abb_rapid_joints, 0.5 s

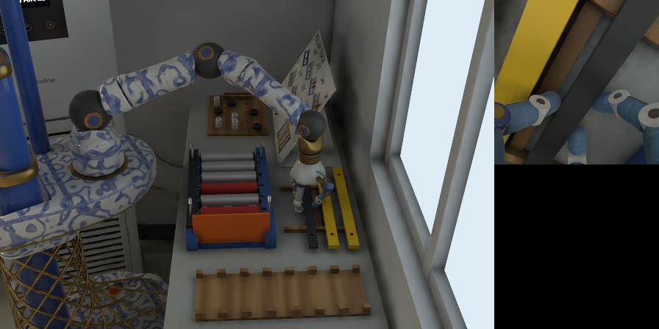R joints 11 67 -58 71 56 70 140, 505 -369 21, 0 1 -100, -87 49 0, 32, tips 0 -24 146, 20 12 146, -20 12 146. Torso joints 493. Base. Camera -302 -1437 1071, 41 71 -57, 87 -50 0
MoveAbsJ [11.0,67.4,-57.7,71.1,56.3,70.5,140.2], vmax, fine, tool0;
g_MoveTo 31.9;
Set_thumb [0.0,-24.4,146.4];
Set_index [20.2,12.2,146.3];
Set_middle [-20.5,12.4,146.0];
Set_torso [492.6];
Set_base [0.0,0.0,0.0];

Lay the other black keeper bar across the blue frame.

MoveAbsJ [8.5,61.4,-59.9,76.2,53.3,72.2,138.3], vmax, fine, tool0;
g_MoveTo 13.4;
Set_thumb [0.0,-18.4,144.9];
Set_index [15.8,8.3,144.5];
Set_middle [-16.2,7.8,144.1];
Set_base [-0.1,-0.1,0.0];
